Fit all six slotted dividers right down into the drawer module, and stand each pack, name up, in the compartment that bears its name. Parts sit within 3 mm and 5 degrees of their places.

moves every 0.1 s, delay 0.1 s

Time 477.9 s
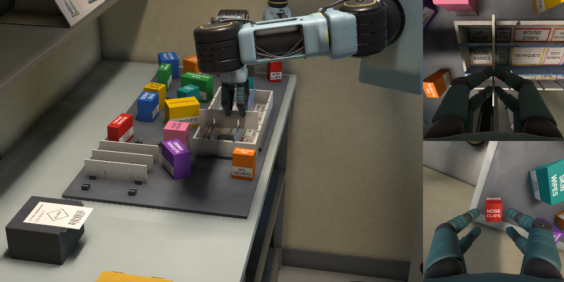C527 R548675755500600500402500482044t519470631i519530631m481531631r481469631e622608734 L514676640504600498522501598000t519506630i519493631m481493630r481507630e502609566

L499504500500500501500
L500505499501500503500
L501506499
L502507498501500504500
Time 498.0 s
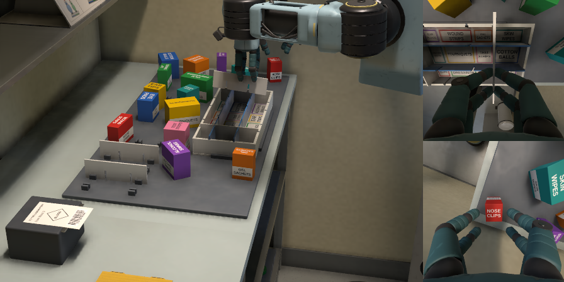C527 R548675755500600500402500482044t519470631i519530631m481531631r481469631e622608734 L523670687504600499521501598000t519507630i519494630m481494630r481507630e517607611

L503491496501499500500
hold
L502498498500499499500
hold
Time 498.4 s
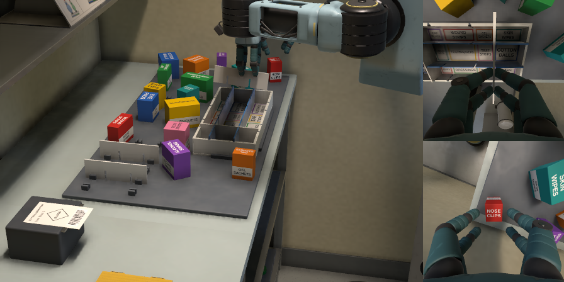C527 R548675755500600500402500482044t519470631i519530631m481531631r481469631e622608734 L524666686504600499521500598000t519507630i519494630m481494630r481507630e516606610

hold
hold
hold
L500501499
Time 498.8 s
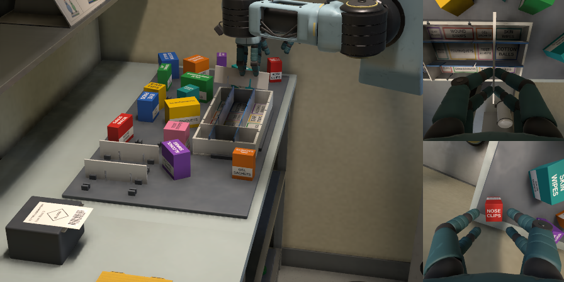C527 R548675755500600500402500482044t519470631i519530631m481531631r481469631e622608734 L524667686504600499521500598000t519507630i519494630m481494630r481507630e516606610

L499503499500500499500
L498506499500500498500
L498507499500500497500
L498507499
L498507500499500498500
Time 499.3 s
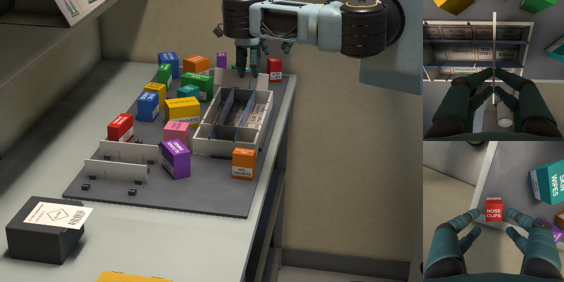C527 R548675755500600500402500482044t519470631i519530631m481531631r481469631e622608734 L524668686506600498521500598000t519507630i519494630m481494630r481507630e516607610

L498507500499500498500
L498507500499500497500
L498507499
L498507499500500497500
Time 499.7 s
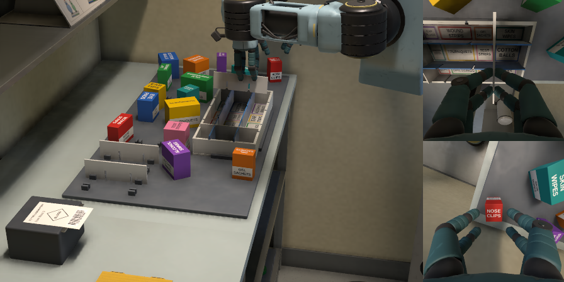C527 R548675755500600500402500482044t519470631i519530631m481531631r481469631e622608734 L523670687509600497521501598000t519507630i519494630m481494630r481507630e517608611

L498507499
L498507499500500498500
L499505499
L500505499
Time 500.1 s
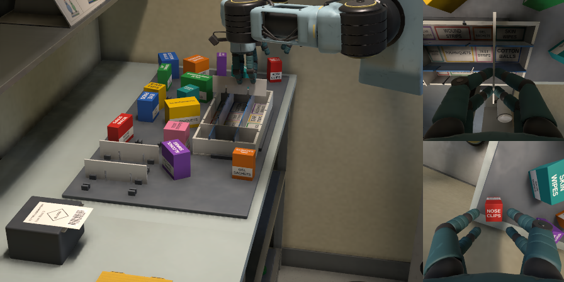C527 R548675755500600500402500482044t519470631i519530631m481531631r481469631e622608734 L522673687511599497521500598000t519507630i519494630m481494630r481507630e518610612

L500505499
L500506499
L500507499
L500507498500500500500
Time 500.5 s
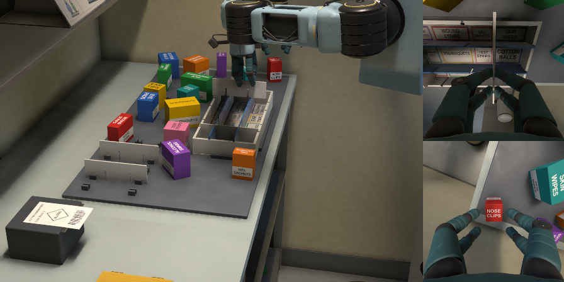C527 R548675755500600500402500482044t519470631i519530631m481531631r481469631e622608734 L522675687512599497521500598000t519507630i519494630m481494630r481507630e518611612

L500507498
L499506498
L498504499
L498504499500500501500
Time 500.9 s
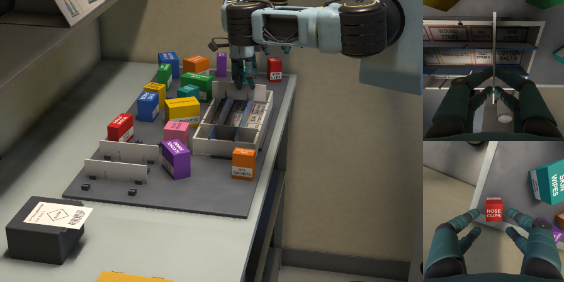C527 R548675755500600500402500482044t519470631i519530631m481531631r481469631e622608734 L522677687512599497521500598000t519507630i519494630m481494630r481507630e518612612

L500505499501500502500
L501507498501500503500
L503508498501500503500
L503508497501500503500
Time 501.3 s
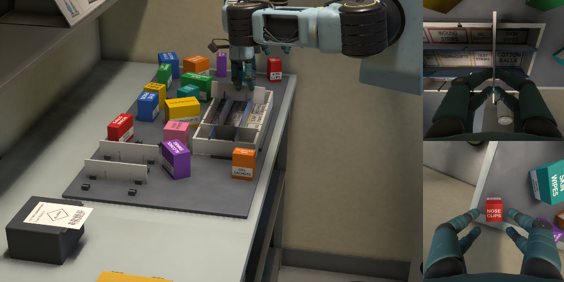C527 R548675755500600500402500482044t519470631i519530631m481531631r481469631e622608734 L522678687510599498521500598000t519507630i519494630m481494630r481507630e519612612

L503509497
L502510498
L501510498
L500499499500500500500
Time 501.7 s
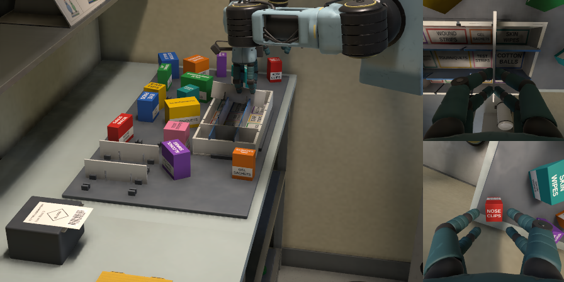C527 R549674755500600500402500482044t519470631i519530631m481531631r481469631e622608734 L522680687506600499521500598000t519507630i519494630m481494630r481507630e518612612

L499498498500500499500
hold
L500499498
hold
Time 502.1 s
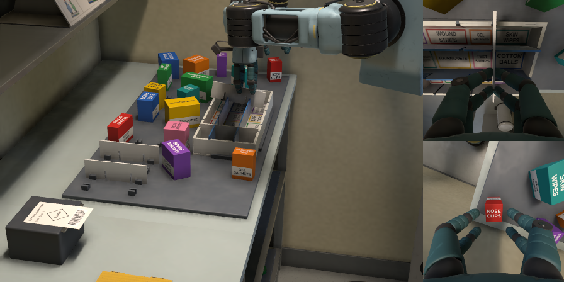C527 R548675755500600500402500482044t519470631i519530631m481531631r481469631e622608734 L522680687505600499521500598000t519507630i519494630m481494630r481507630e518612612

hold
L500494498499500498500
L500488498
L501483498
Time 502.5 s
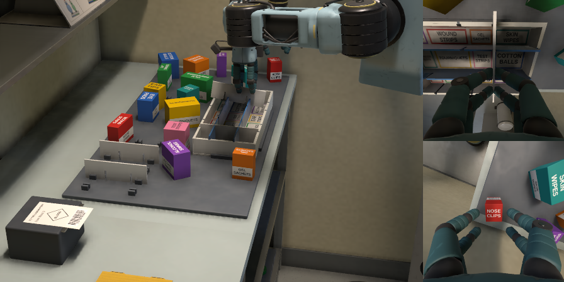C527 R548675755500600500402500482044t519470631i519530631m481531631r481469631e622608734 L522679687506600498521500598000t519507630i519494630m481494630r481507630e518612612

L501480498
L501479498
L501478498
L501479498
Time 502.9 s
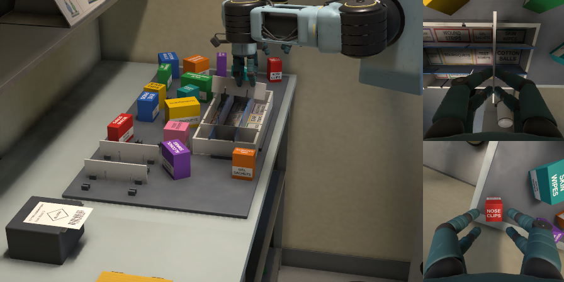C527 R548675755500600500402500482044t519470631i519530631m481531631r481469631e622608734 L522673687507600498521500598000t519507630i519494630m481494630r481507630e517609611

L501479498
L500479499
L501480499
L504483497501500502500
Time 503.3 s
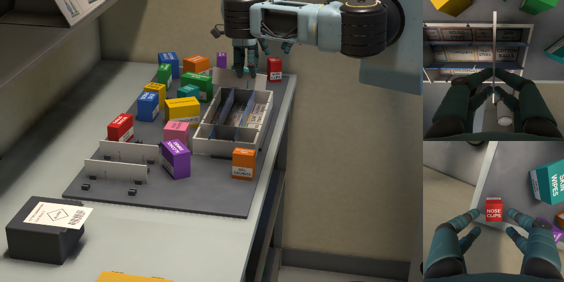C527 R548675755500600500402500482044t519470631i519530631m481531631r481469631e622608734 L523668687507600498521500598000t519507630i519494630m481494630r481507630e517607611

L507487496501500504500
L507492495501500504500
L505496496501500503500
hold
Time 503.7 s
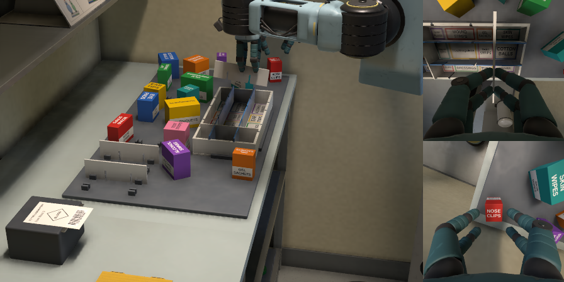C527 R548675755500600500402500482044t519470631i519530631m481531631r481469631e622608734 L524664686504600499521500598000t519507630i519494630m481494630r481507630e516604610

hold
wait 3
L500502499
L500504499
L499506499
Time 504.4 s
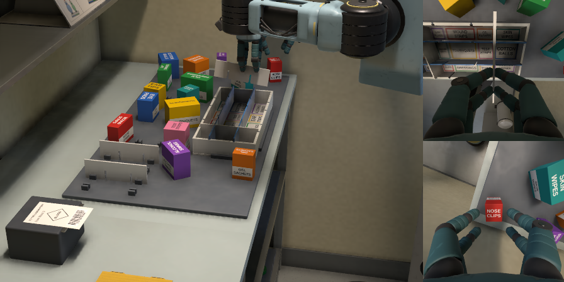C527 R548675755500600500402500482044t519470631i519530631m481531631r481469631e622608734 L524664686503600499521500598000t519507630i519494630m481494630r481507630e516604610

L499507499
L499507499
L499508499
L499508499
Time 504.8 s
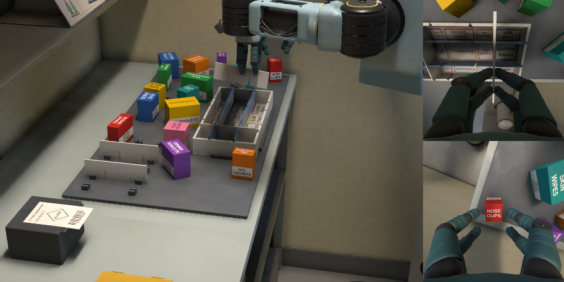C527 R548675755500600500402500482044t519470631i519530631m481531631r481469631e622608734 L524666686503600499521500598000t519507630i519494630m481494630r481507630e516605610

L499508499
L499507499500500500500
L499507499
L499507499
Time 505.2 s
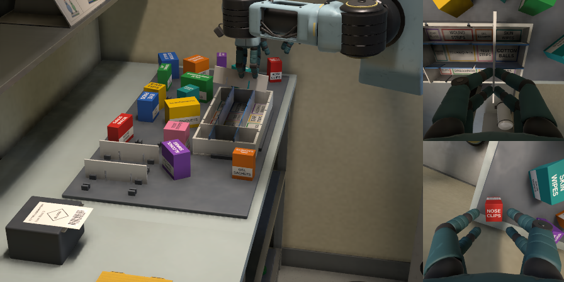C527 R548675755500600500402500482044t519470631i519530631m481531631r481469631e622608734 L524668686503600499521500598000t519507630i519494630m481494630r481507630e516606610

L499507499
L499507499
L499508499
L499508499499499499500
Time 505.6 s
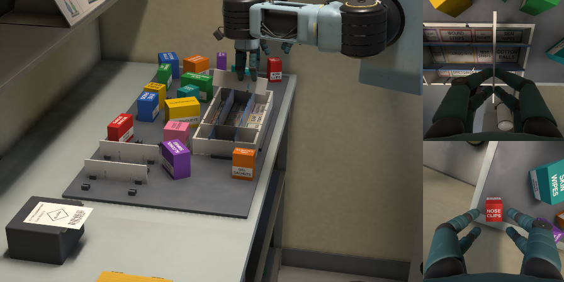C527 R548675755500600500402500482044t519470631i519530631m481531631r481469631e622608734 L523671686503600499521500598000t519507630i519494630m481494630r481507630e516607611

L499508499
L499507499
L499505499500500500500
L500504499
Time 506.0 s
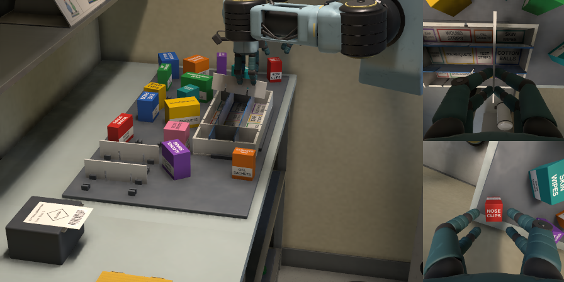C527 R548675755500600500402500482044t519470631i519530631m481531631r481469631e622608734 L523673687504600498520501598000t519507630i519494630m481494630r481507630e517609611

L500505499
L500506499
L500507499
L500507498
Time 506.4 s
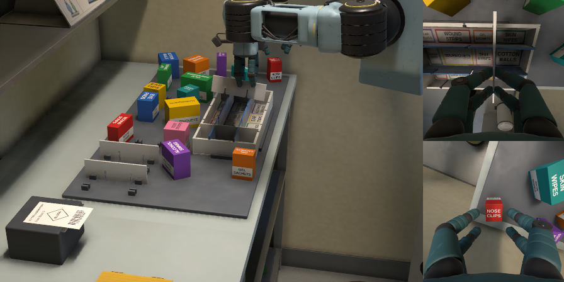C527 R548675755500600500402500482044t519470631i519530631m481531631r481469631e622608734 L523675687504600498520501598000t519507630i519494630m481494630r481507630e518610612

L501507498
L501506498
L502505498
L502504498500500499500
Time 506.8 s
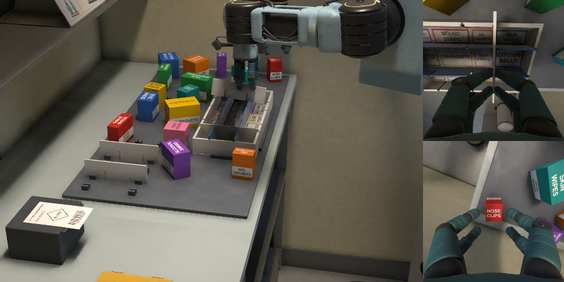C527 R548675755500600500402500482044t519470631i519530631m481531631r481469631e622608734 L523677687504600498520501598000t519507630i519494630m481494630r481507630e518611612

L501504498500500498500
L500504498500500497500
L499505499500500497500
L498506499499500497500
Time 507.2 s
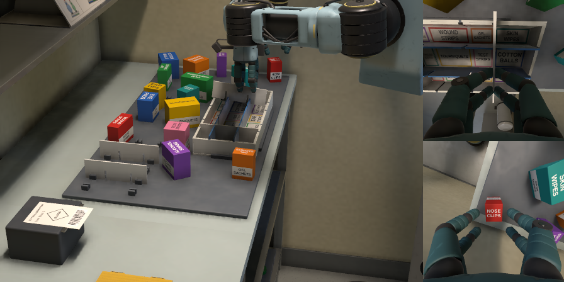C527 R548675755500600500402500482044t519470631i519530631m481531631r481469631e622608734 L523679687506600498520501598000t519507630i519494630m481494630r481507630e518612612

L498507499499500497500
L498509499
L498510499
L499510499
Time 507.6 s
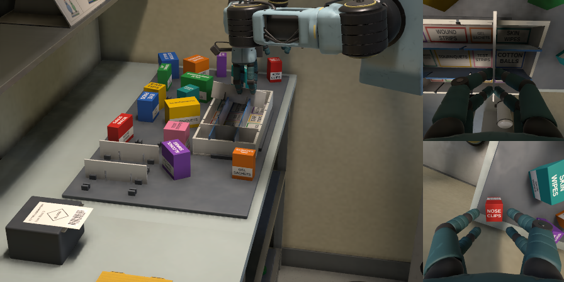C527 R549674755500600500402500482044t519470631i519530631m481531631r481469631e622608734 L523680687508600497520501598000t519507630i519494630m481493630r481507630e519613612

L499499498500500499500
hold
Lt500487493i500521488m500521487r500479488
hold
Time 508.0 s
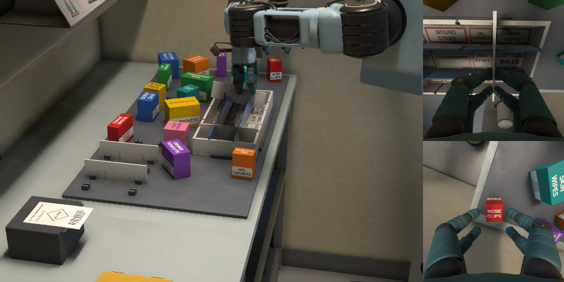C527 R549675755500600500402500482044t519470631i519530631m481531631r481469631e622608734 L522681687508600497520501598000t519507630i519494630m481493630r481507630e519613612

hold
L501500498
L501498498
L501493499
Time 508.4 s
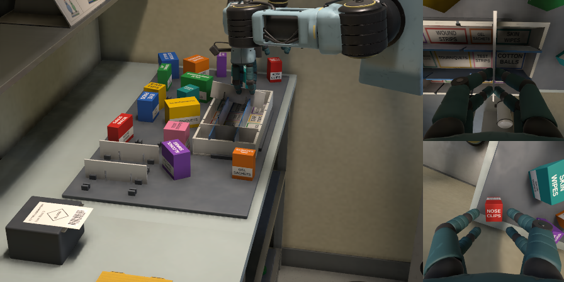C527 R548675755500600500402500482044t519470631i519530631m481531631r481469631e622608734 L522680687508600497520501598000t519507629i519494630m481493630r481507630e519613612

L500486499
L500482498
L500479498500500499500
L501478498
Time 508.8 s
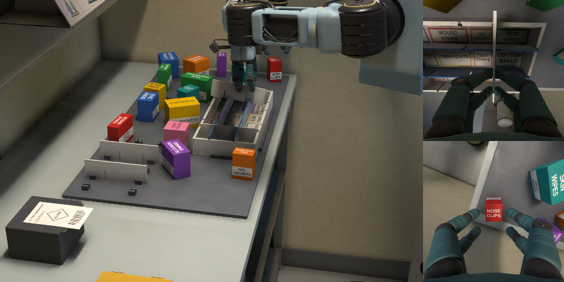C527 R548675755500600500402500482044t519470631i519530631m481531631r481469631e622608734 L522678687508600497520501598000t519507629i519494630m481494630r481507630e518611612

L501478498
L501479498
L501479499
L500478499
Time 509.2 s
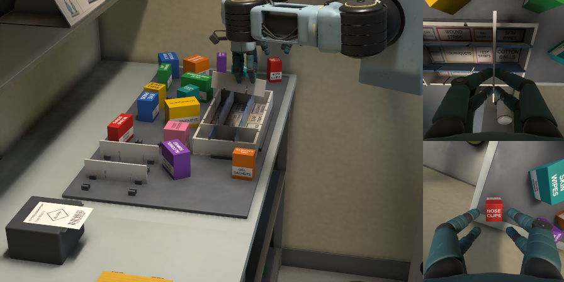C527 R548675755500600500402500482044t519470631i519530631m481531631r481469631e622608734 L522671687509600497520501598000t519507629i519494630m481494630r481507630e517609611

L500478499
L501479498
L502480498500500501500
L506484496501500504500
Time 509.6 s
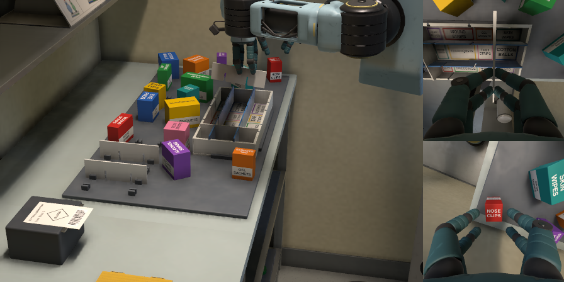C527 R548675755500600500402500482044t519470631i519530631m481531631r481469631e622608734 L522665687509600497520501598000t519507629i519494630m481494630r481507630e517606611

L508489495502501505500
L507493495502501505500
hold
hold
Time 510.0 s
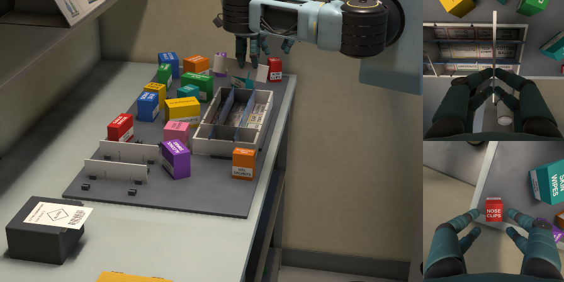C527 R548675755500600500402500482044t519470631i519530631m481531631r481469631e622608734 L524661686505600499521500598000t519507629i519494630m481494630r481507630e516603610

hold
L500500499
hold
hold
L499510499
